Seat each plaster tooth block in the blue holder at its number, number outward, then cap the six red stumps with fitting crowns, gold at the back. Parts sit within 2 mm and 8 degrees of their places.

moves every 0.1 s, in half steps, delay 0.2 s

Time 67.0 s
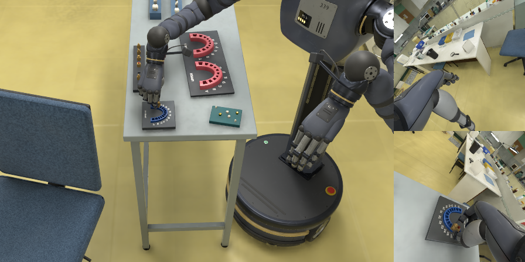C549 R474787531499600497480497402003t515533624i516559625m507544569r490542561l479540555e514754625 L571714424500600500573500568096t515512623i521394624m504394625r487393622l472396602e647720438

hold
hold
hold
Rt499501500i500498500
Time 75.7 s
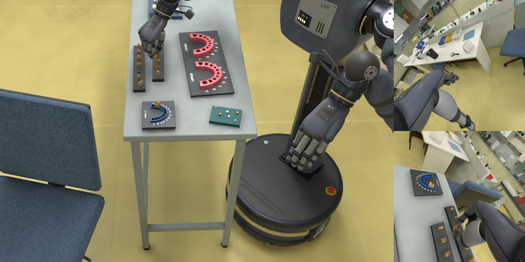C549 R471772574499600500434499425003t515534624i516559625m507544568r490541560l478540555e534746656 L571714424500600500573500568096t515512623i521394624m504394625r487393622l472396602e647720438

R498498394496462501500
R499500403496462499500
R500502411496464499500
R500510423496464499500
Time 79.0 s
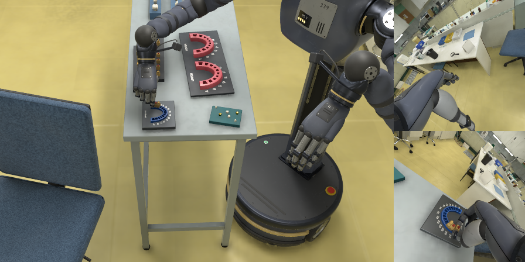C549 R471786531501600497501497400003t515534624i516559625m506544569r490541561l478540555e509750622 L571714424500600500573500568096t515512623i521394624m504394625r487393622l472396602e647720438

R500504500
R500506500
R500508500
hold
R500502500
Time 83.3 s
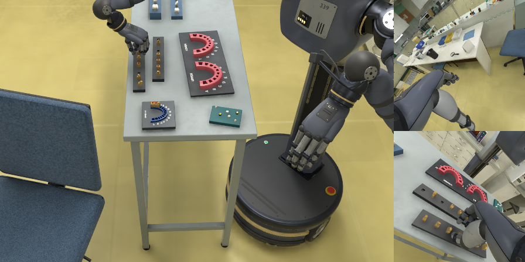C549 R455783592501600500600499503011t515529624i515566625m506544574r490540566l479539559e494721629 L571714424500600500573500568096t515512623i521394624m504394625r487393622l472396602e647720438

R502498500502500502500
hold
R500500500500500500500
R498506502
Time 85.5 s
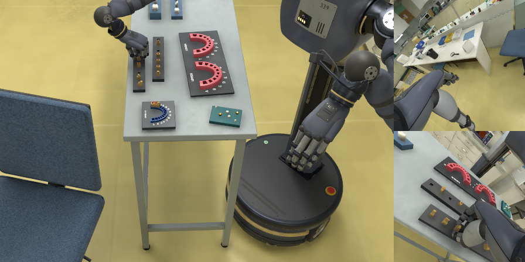C549 R454790594500600500600500507005t515532624i515561626m506544574r490540566l479539559e494724626 L571714424500600500573500568096t515512623i521394624m504394625r487393622l472396602e647720438

R500498500t502523491i504478491m500500497
R500496500t502521492i503479492m500500497r500500497l501500497
R500490502t502519493i502481492m500500497r500500497l500500498
R500482502t502516494i502483493m500500497l500500498
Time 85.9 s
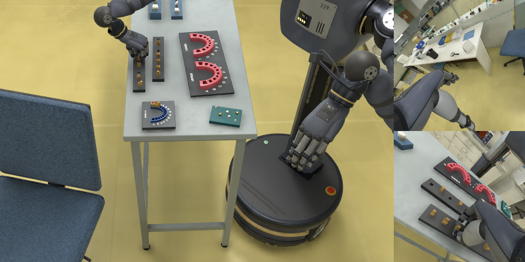C549 R454790594500600500600500507001t515535624i517558625m506544571r490540563l479539557e494724626 L571714424500600500573500568096t515512623i521394624m504394625r487393622l472396602e647720438

R500482500t502514495i502486494m500500497r500500497l500500498
Rt502511496i501488496m500500497l500501498
Rt502510497i502490497m500500497r500501497l500501498
Ri502491497m500500497l500501498
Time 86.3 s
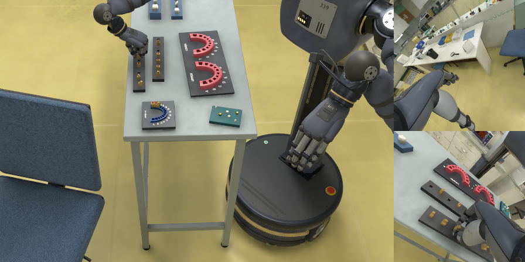C549 R454787594500600500600500507001t515535624i516558625m506544568r491540560l479539554e494723627 L571714424500600500573500568096t515512623i521394624m504394625r487393622l472396602e647720438

Rm500500497
R502490500500508500500t501507498i501493497m500501498r499501499l500501499
R502476498500526500500t501506498i500494498
R503464492500542500500t501505499i500495499m500500501r499502500
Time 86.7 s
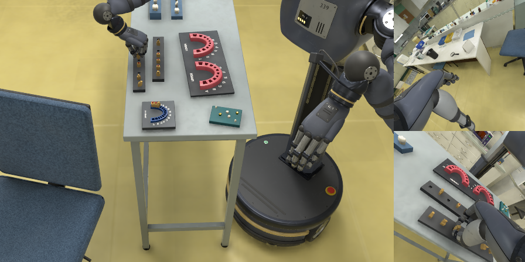C549 R454787594500600500600500507002t516534624i517558625m506544564r491541557l479541552e494723627 L571714424500600500573500568096t515512623i521394624m504394625r487393622l472396602e647720438

R506456485500552500500t500504499i500496499l500500501
R511454469498556500500t500503499m500499502r500501501
R519456452498558500500m500500503r500500502l501499502
R526464435500558500500i501497499r500499502
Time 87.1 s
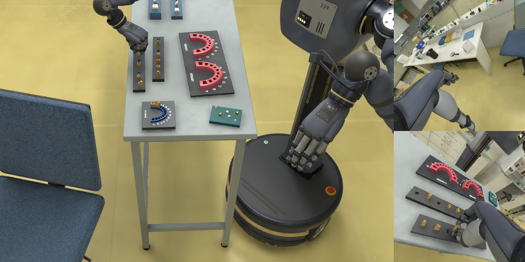C549 R455780592500600501598500479003t516534624i516559625m506544564r490542557l478541552e495720632 L571714424500600500573500568096t515512623i521394624m504394625r487393622l472396602e647720438

R531476420500556500500t501503499m500500502r500499502l501499502
R535488406498556500500i500497499m500500502e507490517
R538496399498558500500r500500501
R538498399498558500500r500500501
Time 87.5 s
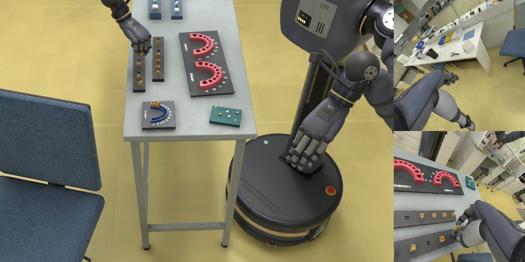C549 R460772579500600501580501441003t516534624i516559625m507544567r490542559l479540554e498718639 L571714425500600500573500568096t515512623i521394624m504394625r487393622l472396602e647720438

R538500401498558500500
R535500406500558502500t500502500m500500501l500500501
R534502412500558502500
R531502418498556502500
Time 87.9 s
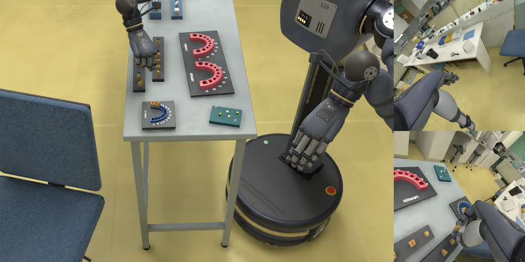C549 R469772555501600501543501410003t516533624i516559625m507544568r490541561l479540555e498718640 L571714424500600500573500568096t515512623i521394624m504394625r487393622l472396602e647720438

R527504427498556502500t500503499
R524510435498558502500
R523516443498558502500
R517522456500558502500
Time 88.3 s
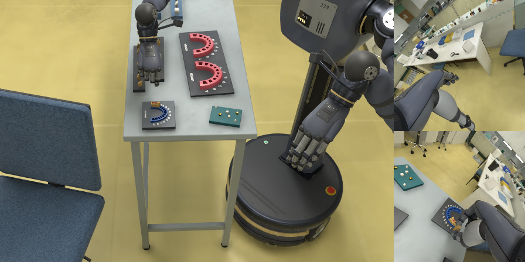C549 R474772540500600501508501400004t516533624i516559625m507544569r490541561l478540555e498720637 L571714424500600500573500568096t515512623i521394624m504394625r487393622l472396602e647720438

R511530471500558500500
R507532483500548500500
R503530492500530502500
R500522498500514502500
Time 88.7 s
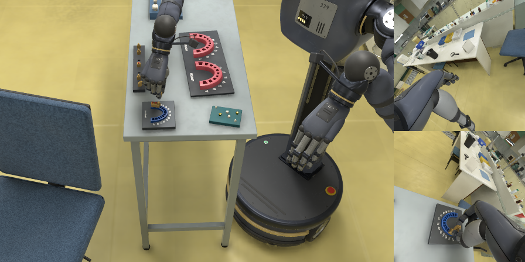C549 R478777531500600501465501406003t516533624i516559625m507544569r490541561l478540555e498727632 L571714424500600500573500568096t515512623i521394624m504394625r487393622l472396602e647720438

R500510502
hold
hold
hold
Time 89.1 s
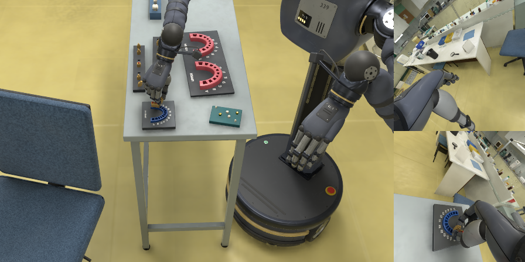C549 R478781530500600500452500412003t516533624i516559625m507544569r490541561l478540555e499730631 L571714424500600500573500568096t515512623i521394624m504394625r487393622l472396602e647720438

R500508500498498500500
R498514500498498498500
R498516500500498498500
R498514500
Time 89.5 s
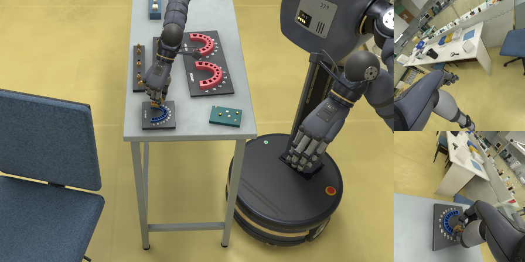C549 R478783530501600500453500412003t516533624i516559625m507544569r490541561l478540555e499731631 L571714424500600500573500568096t515512623i521394624m504394625r487393622l472396602e647720438

R500510500
R500506500
R500504500
hold
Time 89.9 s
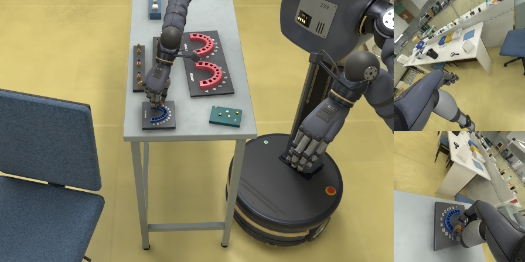C549 R478785530501600500453500411003t516533624i516559625m507544569r490541561l478540555e499731631 L571714424500600500573500568096t515512623i521394624m504394625r487393622l472396602e647720438

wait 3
R500500500
R500502502
R500504502
R500504500
R500504500
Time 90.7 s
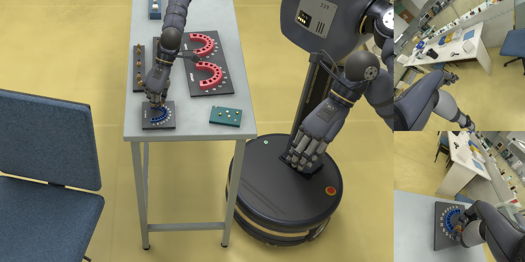C549 R478786530501600500453500411003t516533624i516559625m507544569r490541561l478540555e499732631 L571714424500600500573500568096t515512623i521394624m504394625r487393622l472396602e647720438

hold
hold
hold
R500504500
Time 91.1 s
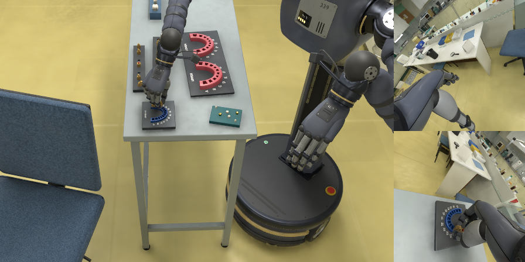C549 R478786530501600500453500411003t516533624i516559625m507544569r490541561l478540555e500732631 L571714424500600500573500568096t515512623i521394624m504394625r487393622l472396602e647720438

R500506500
R500506500
R500506500
hold
Rt499502499
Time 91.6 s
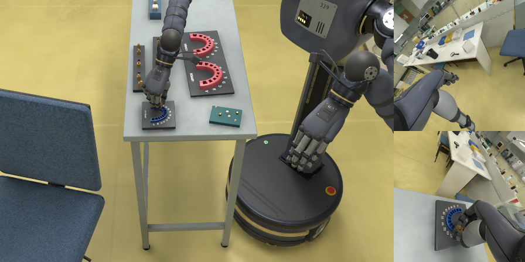C549 R478787530501600500453500412003t516533624i516559625m507544569r490541561l478540555e500732631 L571714424500600500573500568096t515512623i521394624m504394625r487393622l472396602e647720438

hold
hold
Rt500501500i500498500
Rt501500500i500501500
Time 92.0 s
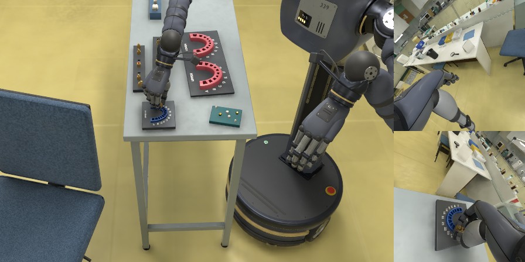C549 R478788530501600500453500411004t515533624i516559625m507544569r490541561l478540555e500732631 L571714424500600500573500568096t515512623i521394624m504394625r487393622l472396602e647720438

Rt501499500i500502500
Rt500497500i499503500
Rt500497500i500503500
Ri500503500m500500501r500500501l500500501
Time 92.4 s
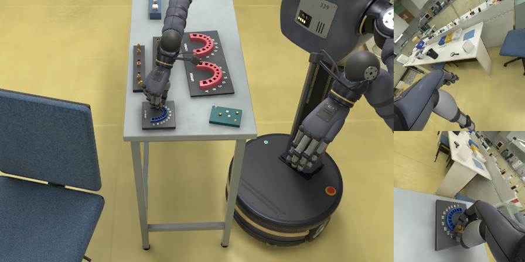C549 R478788530501600500453500411005t516532624i516561625m507544569r490541561l478540555e500732631 L571714424500600500573500568096t515512623i521394624m504394625r487393622l472396602e647720438

Ri500503500m500500502r500500502l500500502
Rt500499500m500499503
Rm500499503r500500502l500500502
Rm500500502r500500502
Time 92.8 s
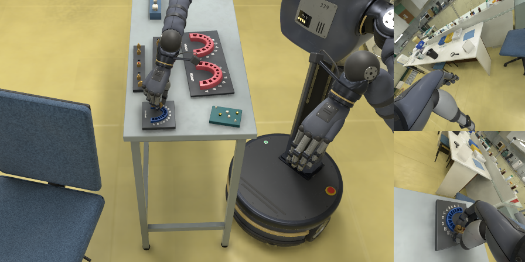C549 R478788530501600500453500411010t516530624i516564625m507544570r490541562l478540557e500732631 L571714424500600500573500568096t515512623i521394624m504394625r487393622l472396602e647720438

Rm500500502
Rr500500501l501500501
Rr500499501
R500492500l501499501
R500480500r500499501
R500464502500504500500
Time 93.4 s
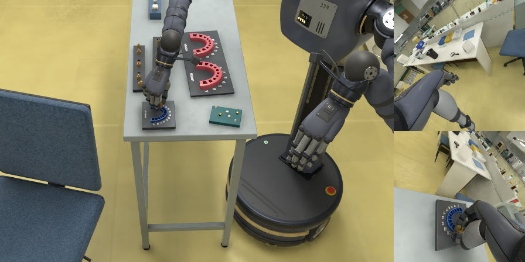C549 R478788530501600500453500411010t515529624i515565625m507543574r490541565l479540559e500732631 L571714424500600500573500568096t515512623i521394624m504394625r487393622l472396602e647720438

R501454506500514500500
R499448520500522500500
R495448544500526500500
R496458568500528500500
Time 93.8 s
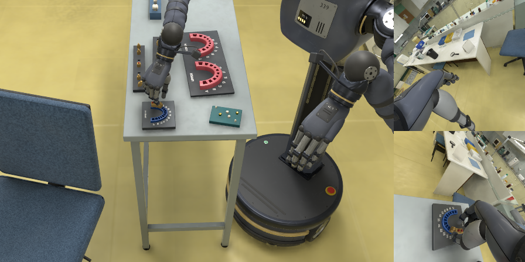C549 R478780531501600500448500415010t515529624i515565625m507543574r490540566l479539560e499730632 L571714424500600500573500568096t515512623i521394624m504394625r487393622l472396602e647720438

R494474590500530500500
R492486606500530500500
R491494614500528500500
R490498616502528500500
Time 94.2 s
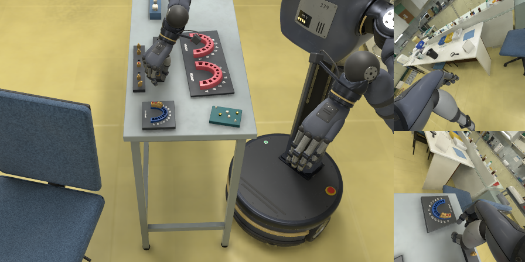C549 R476772550500600499428499430010t515529624i515565625m507543574r490540566l479539560e503715648 L571714424500600500573500568096t515512623i521394624m504394625r487393622l472396602e647720438

R491500614502530500500
R493500610500530498500e538378532
R492500604500530498500e539400522
R491502596500530500500
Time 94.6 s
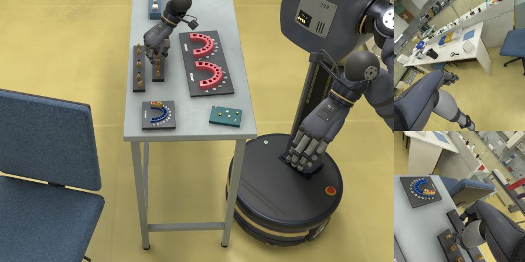C549 R474772572500600500417500445010t515529624i515565625m507543574r490540566l479539560e508693657 L571714424500600500573500568096t515512623i521394624m504394625r487393622l472396602e647720438

R495508586502530500500
R495514574500530500500
R495522562500530500500
R494530550502530500500
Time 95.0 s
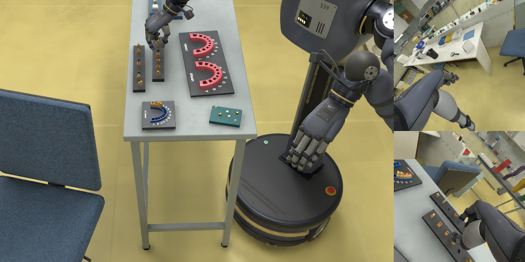C549 R473773592500600500406500465010t515529624i515565625m507543574r490540566l479539560e516676661 L571714424500600500573500568096t515512623i521394624m504394625r487393622l472396602e647720438

R497536534502530500500
R499536518500526500500
R499532508500522500500
R500522502502514500500
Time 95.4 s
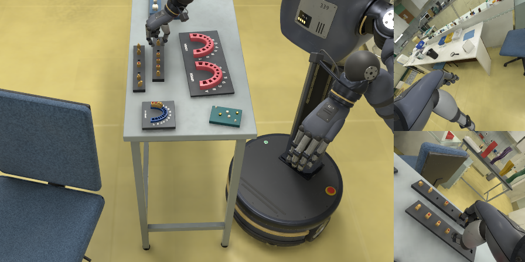C549 R472779601500600499401500486010t516529624i515565625m507543574r490540566l479539560e516676662 L571714424500600500573500568096t515512623i521394624m504394625r487393622l472396602e647720438

R502510500502506500500
hold
hold
hold
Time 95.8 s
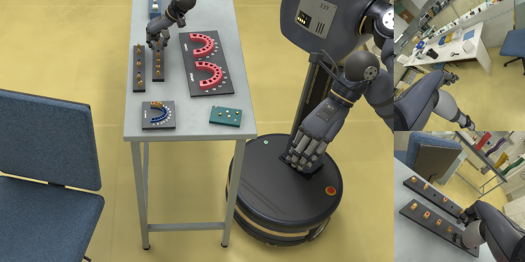C549 R472783602500600500400500495010t515529624i515565625m507543574r490540566l479539560e514682661 L571714424500600500573500568096t515512623i521394624m504394625r487393622l472396602e647720438

R501508494
R500518490
R500522490
R501520494500502500500
R501518496
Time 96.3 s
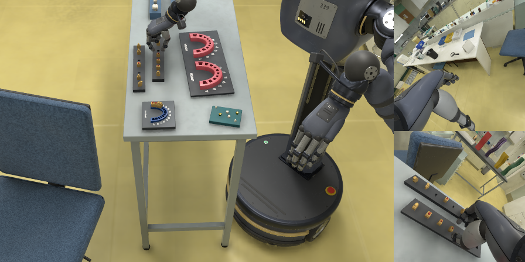C549 R472785601500600500400500495010t516529624i515565625m507543574r490540566l479539560e513684661 L571714424500600500573500568096t515512623i521394624m504394625r487393622l472396602e647720438

R500514498
R500512500
R500508500
hold
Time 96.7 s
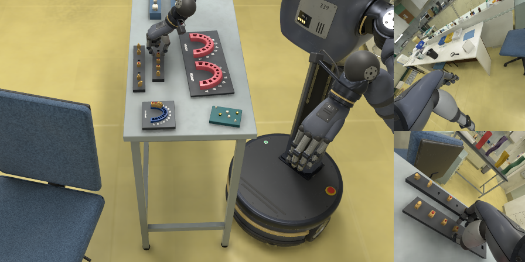C549 R472789600500600500400500496010t516529624i515565625m507543574r490540566l479539560e511688660 L571714424500600500573500568096t515512623i521394624m504394625r487393622l472396602e647720438

hold
Rt500502500i500497500
Rt499503500i500496500
Ri500495500
Rt499503501i500496500
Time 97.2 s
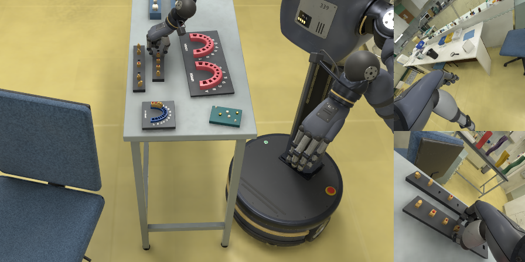C549 R472790600500600500400500496009t516530624i515564625m507543574r490540566l479539560e511689660 L571714424500600500573500568096t515512623i521394624m504394625r487393622l472396602e647720438

Rt500503501
Rt501500500
Rt501507498i501491498m500500499r500500499l500500499
Rt501510496i502488496m500500497r500500497l500500497
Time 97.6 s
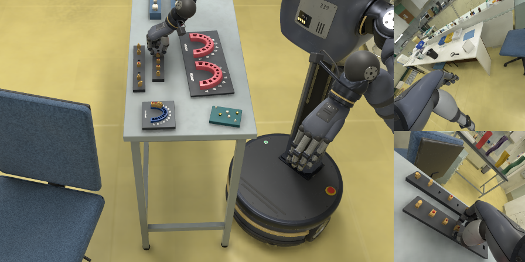C549 R472790600500600500400500496004t515533625i516560626m507543574r490540566l479539560e511689660 L571714424500600500573500568096t515512623i521394624m504394625r487393622l472396602e647720438

Rt501509497i502490497l501500497
R502498500t500508498m500500497r500500497
R502494500t500509497m500500497r500500497l501501497
R500486500i501490497m500500497
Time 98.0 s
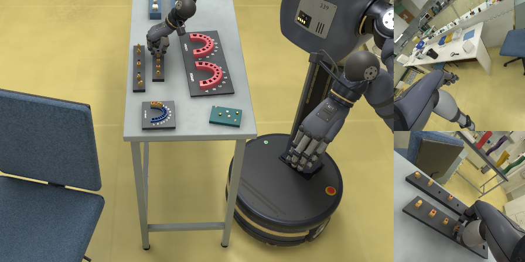C549 R472790600500600500400500496002t515533624i516558625m507543571r490540563l479539557e511689660 L571714424500600500573500568096t515512623i521394624m504394625r487393622l472396602e647720438

R500480500t501508498i501491497m500500497r500500497l500500498
Rm500500497r500501497l500500498
Rt501507498i501492497m500500497l500500498
R500500500t501507498i501494498m500500497r500501498l500501498
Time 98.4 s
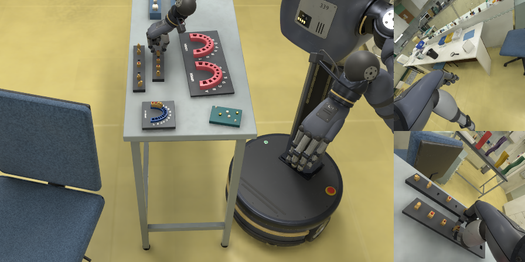C549 R472787600500600500400500496002t515533624i516557625m507544567r490540560l479540554e512687660 L571714424500600500573500568096t515512623i521394624m504394625r487393622l472396602e647720438

Rm500501498r500501499
R500496500500498500500t501506499i501495499r499502499l500501500
R500482498500492500500t501505499m500500501r499501500
R501466494500484500500i500495499r500500501l500500501
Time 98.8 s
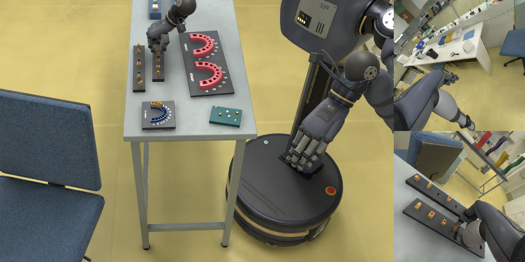C549 R472787600500600500400500496003t515533624i516558625m507544564r490541557l479540552e512686660 L571714424500600500573500568096t515512623i521394624m504394625r487393622l472396602e647720438

R503452482500480500500t501504499m500500502r500500502l500500501
R505446466500478502500i501496498r500500502l501500502
R507452442500476502500m499500502
R508464420500474500500t501503499r500499501l501499501
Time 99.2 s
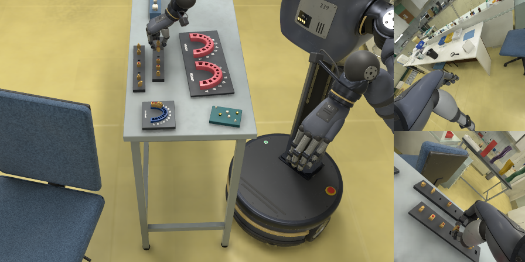C549 R473777596499600500402499482003t515533624i516558626m507544566r490542559l478541553e515679661 L571714424500600500573500568096t515512623i521394624m504394625r487393622l472396602e647720438

R509478400498476500500i500496499m500500502r500499501l500499501
R511488386498476502500t500503499
R513496379500476502500
R513500379500476502500r500500501
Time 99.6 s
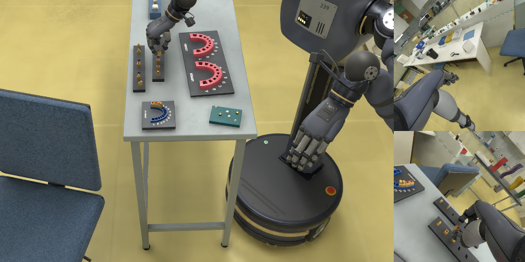C549 R474772578499600499406498466004t515532624i516558625m506544568r490541560l479540555e512686660 L571714424500600500573500568096t515512623i521394624m504394625r487393622l472396602e647720438

R514500385498476502500
R511500392498476502500
R511500403500476502500
R510502410500476502500e478556434
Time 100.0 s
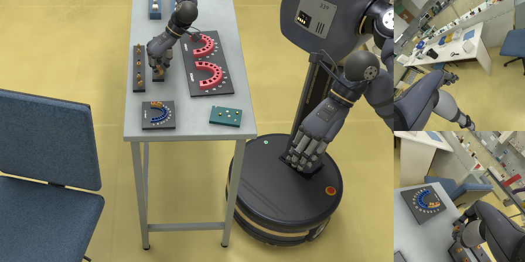C549 R477772550498600498415497448004t515532624i516558625m507544568r490541561l478540555e501717645 L571714424500600500573500568096t515512623i521394624m504394625r487393622l472396602e647720438

R510510423498476502500
R508516434498474502500
R505528452498474502500
R503534468498478502500
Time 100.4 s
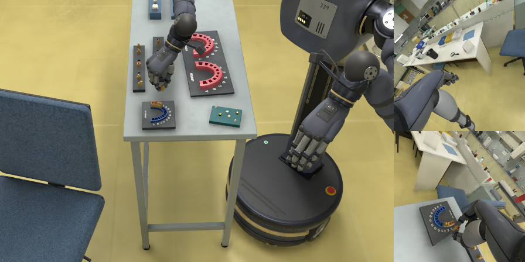C549 R479773534497600498425496434004t515532624i516558625m507544568r490541561l478540555e498725634 L571714424500600500573500568096t515512623i521394624m504394625r487393622l472396602e647720438

R502536486498484500500
R500528498498492500500
R500516502
hold
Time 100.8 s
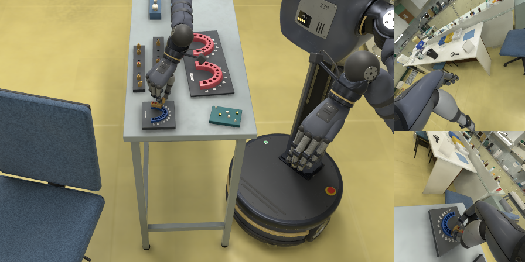C549 R480780528497600497435495424004t515532624i516558625m507544568r490541561l478540555e498730630 L571714424500600500573500568096t515512623i521394624m504394625r487393622l472396602e647720438

hold
hold
R500506500
R498514498502502498500
R498516498
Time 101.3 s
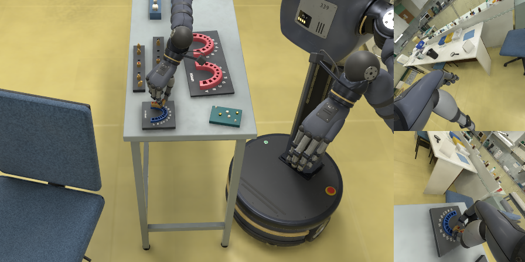C549 R480781528497600496435495424004t515532624i516558625m507544568r490541561l478540555e498730630 L571714424500600500573500568096t515512623i521394624m504394625r487393622l472396602e647720438

R500512500
R500510502
R500508502
R500504500
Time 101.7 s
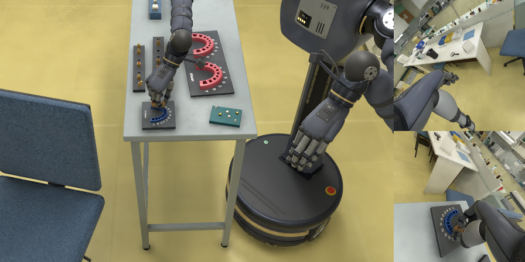C549 R479785528498600497435496424004t515532624i516558625m507544568r490541561l478540555e498731629 L571714424500600500573500568096t515512623i521394624m504394625r487393622l472396602e647720438

hold
hold
hold
hold
R500500502
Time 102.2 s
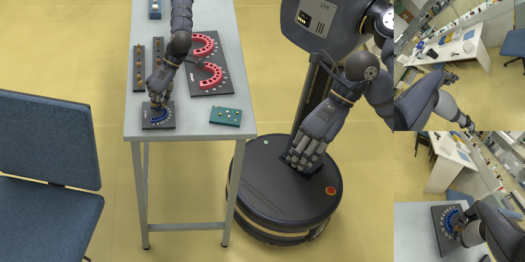C549 R479785528498600497434496425004t515532624i516558625m507544568r490541561l478540555e499732629 L571714424500600500573500568096t515512623i521394624m504394625r487393622l472396602e647720438

R500502502
R500504500
R500504500
R500504500
hold
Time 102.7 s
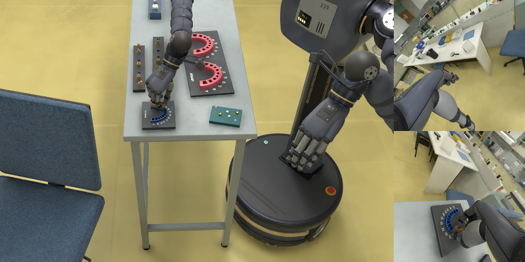C549 R479786528498600497434496425004t515532624i516558625m507544568r490541561l478540555e499732629 L571714424500600500573500568096t515512623i521394624m504394625r487393622l472396602e647720438

hold
hold
R500504500
R500506500
R500508500
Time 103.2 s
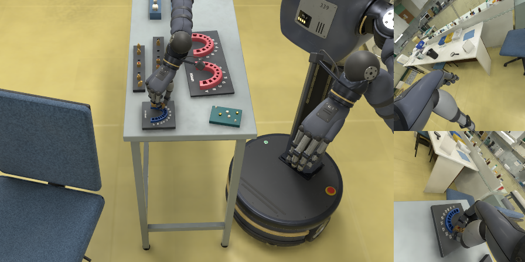C549 R479786528498600497434496425004t515532624i516558625m507544568r490541561l478540555e499732629 L571714424500600500573500568096t515512623i521394624m504394625r487393622l472396602e647720438

hold
R500502500
hold
hold
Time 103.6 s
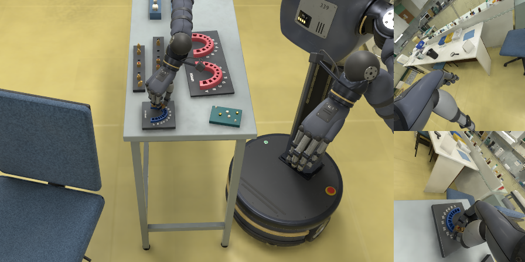C549 R479788528498600497435496425004t515532624i516558625m507544568r490541561l478540555e499733629 L571714424500600500573500568096t515512623i521394624m504394625r487393622l472396602e647720438

Rt500502500i500498500
Rt500501500i500499500
Rt500498500i500501500
Rt500497500i500503500
Rt500496500i499504500
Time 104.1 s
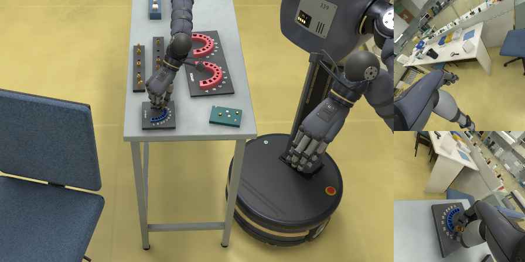C549 R479788528498600497434496425005t515532624i516558626m507544568r490541561l478540555e499733629 L571714424500600500573500568096t515512623i521394624m504394625r487393622l472396602e647720438

Ri499506500
Rt500499500m500500502r500500502l500500502
Rm500499504
Rr500500502
